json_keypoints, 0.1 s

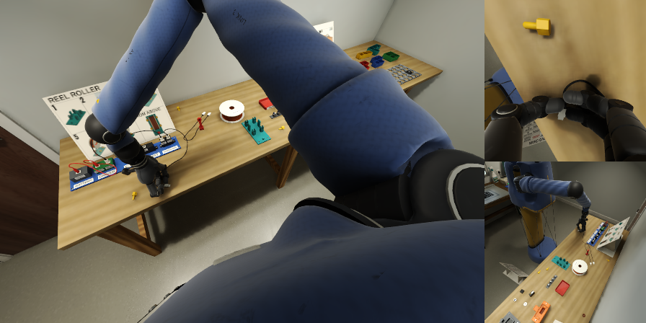R 612 76 853, -3 -7 -100, 91 -41 1, 0, tips 0 -13 158, 15 6 159, -15 11 160. Base. Camera 120 -39 1560, 50 -29 -82, -50 -87 0
{"arm": {"points": [615.5, 85.2, 972.6, 603.1, 80.6, 852.9, 621.4, 72.4, 853.0], "thumb": [0.0, -13.2, 158.4], "index": [15.2, 6.0, 158.6], "middle": [-15.2, 11.5, 160.1]}, "base": [0.0, 0.0, 0.000]}

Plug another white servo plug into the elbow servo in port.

{"arm": {"points": [614.9, 85.2, 978.4, 602.6, 80.7, 858.7, 620.9, 72.6, 858.8], "thumb": [0.0, -9.2, 156.4], "index": [15.2, 5.3, 158.3], "middle": [-15.2, 6.3, 158.1]}}
